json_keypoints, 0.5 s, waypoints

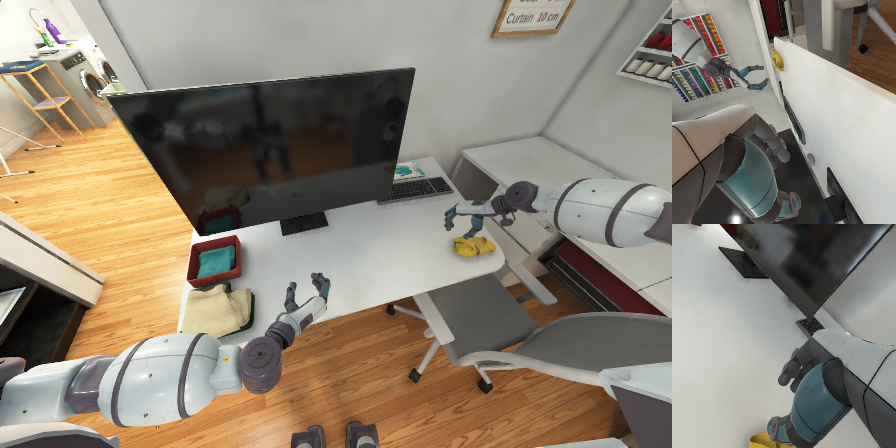R 626 -532 408, -3 -3 -100, 80 60 -4, 47, tips 21 25 153, 30 92 155, 6 92 155. L 430 61 446, 93 18 -33, -19 98 0, 46, tips 21 -25 153, 30 -91 155, 6 -92 155. Base. Head -5 48. Camera 103 -7 1073, 67 -6 -74, -9 -100 0
{"right": {"points": [630.5, -528.6, 527.8, 599.8, -552.2, 409.4, 653.1, -511.8, 406.4], "thumb": [21.1, 24.7, 153.1], "index": [30.2, 91.6, 154.8], "middle": [5.5, 92.3, 154.7]}, "left": {"points": [318.4, 39.8, 485.2, 423.5, 93.3, 445.6, 435.8, 28.8, 445.6], "thumb": [21.5, -25.3, 153.1], "index": [30.1, -91.2, 155.1], "middle": [5.6, -91.6, 154.5]}, "base": [0.0, 0.0, 0.000], "head": [-0.086, 0.836]}

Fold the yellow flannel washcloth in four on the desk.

{"right": {"points": [603.7, -564.6, 477.3, 574.8, -575.8, 357.6, 630.3, -553.9, 357.0], "thumb": [21.6, 28.2, 152.7], "index": [30.1, 88.6, 154.8], "middle": [5.5, 89.4, 153.9]}, "left": {"points": [318.3, 39.6, 485.3, 423.4, 93.4, 445.8, 435.8, 28.5, 445.7], "thumb": [21.8, -25.6, 153.1], "index": [30.1, -91.3, 155.0], "middle": [5.6, -91.7, 154.5]}, "base": [-0.1, 0.0, 0.000]}
